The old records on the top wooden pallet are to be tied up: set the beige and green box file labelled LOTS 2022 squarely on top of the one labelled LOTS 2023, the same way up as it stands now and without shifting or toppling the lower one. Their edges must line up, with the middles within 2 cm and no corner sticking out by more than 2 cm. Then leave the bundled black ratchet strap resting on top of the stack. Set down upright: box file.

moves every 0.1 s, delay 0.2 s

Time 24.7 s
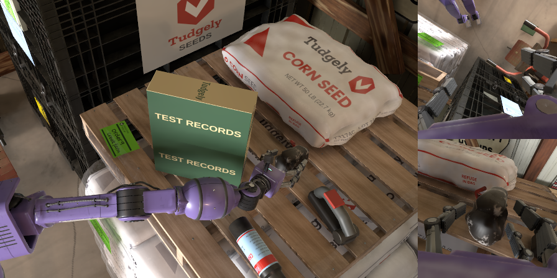C552 R575799463561528574577500436097e454771402 L281733502500600500401500514128e228713450

R498475491502500498500
R499483495502500498500
R500492498
hold
hold
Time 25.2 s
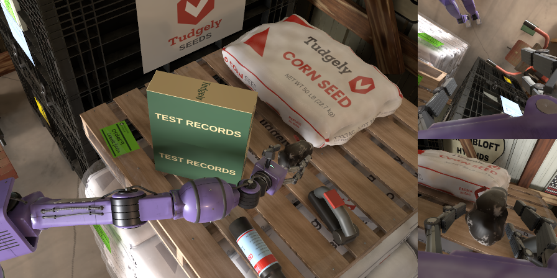C552 R574789459563524574576500435097e453768396 L281733501500600500401500514128e228712450

hold
hold
R500489495500502499500
R500477489500504499500
R499464482501506499500
R498455477502508498500e493484473
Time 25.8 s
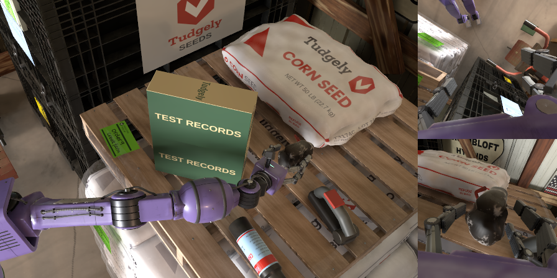C552 R575786458565524572575500433097e452767393 L281733502500600500401500514128e228712450

R497449475502509498500e491481475
R496445477502509498500
R495443480503509497500
R494446483502509497500
R492445485502509498500
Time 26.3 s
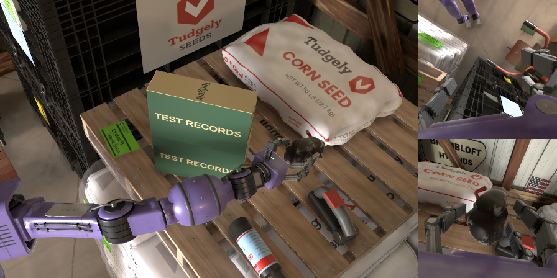C552 R574761445576523561562500422097e447756381 L281733501500600500401500514128e228712450

R489445486502508498500
R487445489502507497500
R485445492502506497500
R483446496501506498500
R481447499501506498500
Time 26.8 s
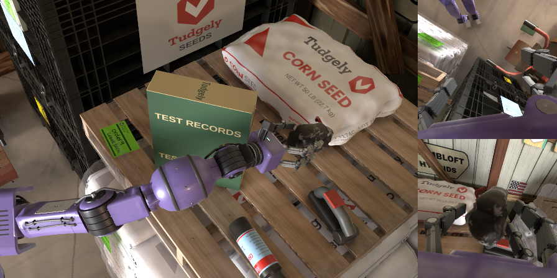C552 R569732437586519548549500413097e438741382 L281733501500600500401500514128e228712450

R477449502501506497500
R474452504501506497500
R473462505501505498500
R474472506501504498500
R475478507500504498500e480483499
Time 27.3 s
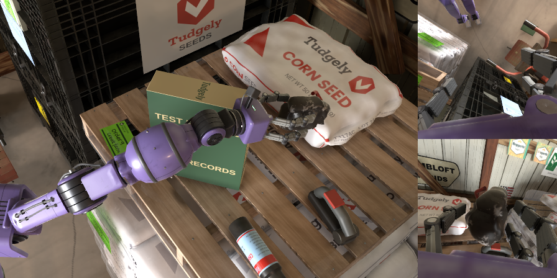C552 R557705438591516537538500407097e425726389 L281733501500600500401500514128e228712450

R473481508499503500500e489493488
R470484509499502502500e495499482
R468484508499502502500e497500483
R461487511498503503500e497501484
R452491516498503504500e497500485
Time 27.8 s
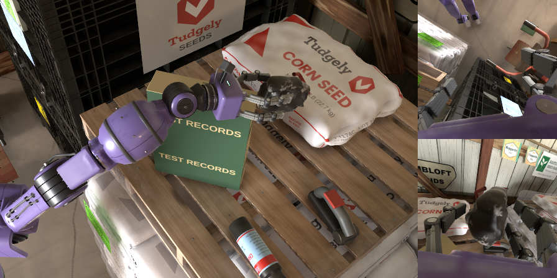C552 R542695443594518530531500405097e418721384 L281733502500600500401500514128e228712450

R448495519498503504500e498501488
R448499519498502504500e500500492
R450504519497502505500e499500497
R452506518497503505500e499498502
R457510520498502504500e503500505
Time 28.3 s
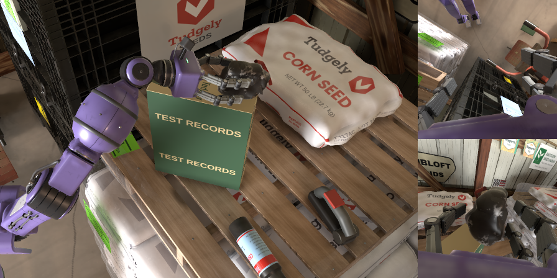C552 R515692452594526523524498403097e416720378 L280733502500600500401500514128e228712450

R464512521499501502500e507503505
R474513520499500501500e510506506
R483512517499499501500e512506507
R491508510e509504505
hold
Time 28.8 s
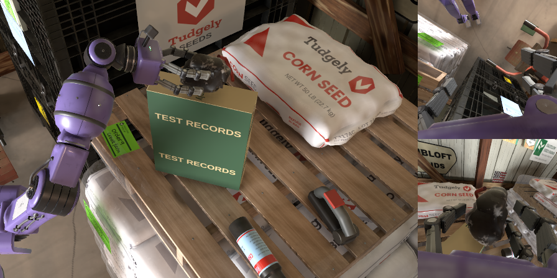C552 R495698462593532518521496402097e419722381 L280733502500600500401500514128e228713450

R499500500
hold
hold
R499504500
R499508500e509507498
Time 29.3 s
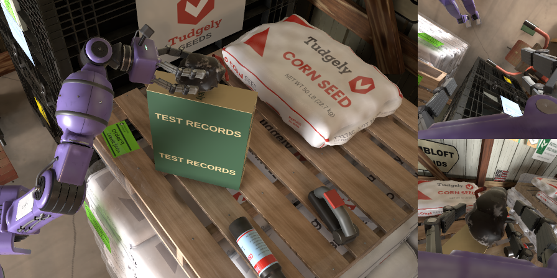C552 R494699464593533519522496402097e420722381 L280733501500600500401500514128e228712450

R500509500e512510498
R500509500500500500529e511509499
R500506500e507506499
R499503500
hold
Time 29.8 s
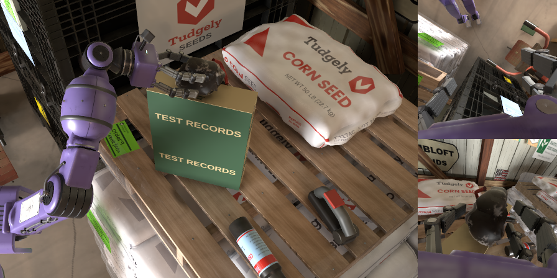C552 R494703464593532519521497402098e425726380 L281733501500600500401500514128e228712450

hold
hold
R500500500
R492496498e501501501
R481491496e503503501
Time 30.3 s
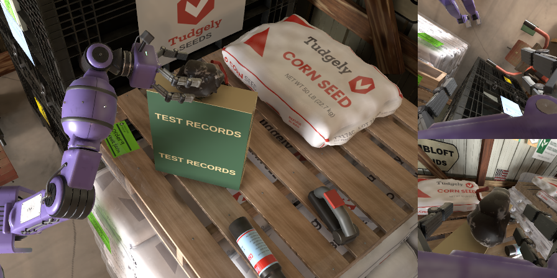C552 R494704464593532519521496402128e425726380 L280733502500600500401500514128e228712450

R470486494e503503502
R462482492e499499502
R457482491e495495501
R456484489e489490498
R455489488e486489493
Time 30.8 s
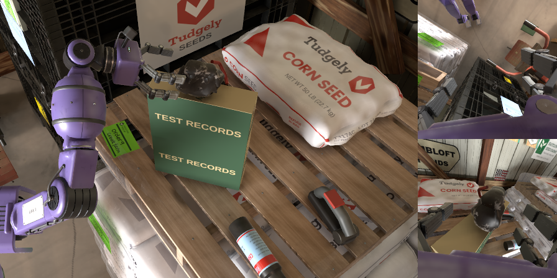C552 R479697461593532519521496402128e425727381 L280733502500600500401500514128e228712450

R456495487
R463498488
R473500491
R485500495
hold
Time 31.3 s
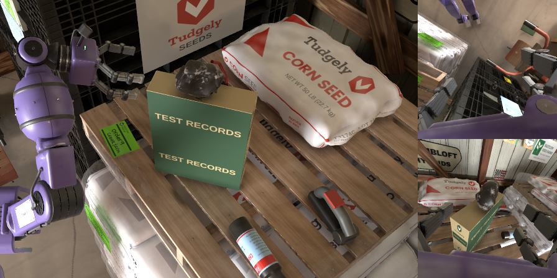C552 R456693454593532519521496402128e418722376 L280733501500600500401500514128e228712450

hold
hold
hold
hold
hold
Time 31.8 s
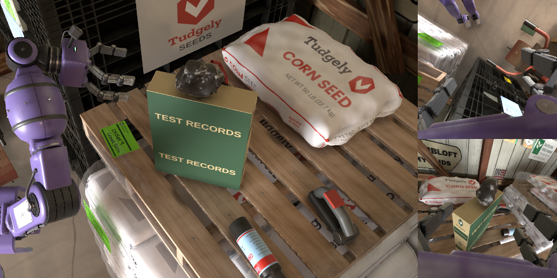C552 R454693453593532519521496402128e418722376 L280733501500600500401500514128e228712450

R500500500
hold
hold
hold
hold
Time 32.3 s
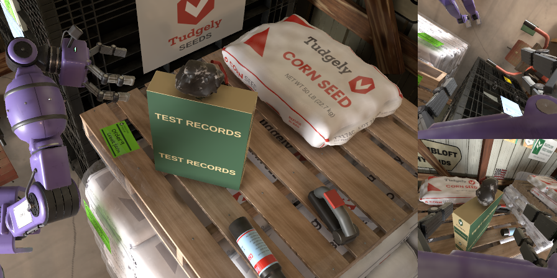C552 R454693453593533519521496402128e418722376 L280733501500600500401500514128e228712450

hold
hold
hold
hold
hold
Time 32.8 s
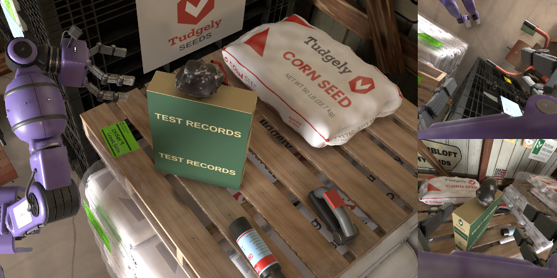C552 R454693453593532519521496402128e418722376 L280733501500600500401500514128e228712450

done
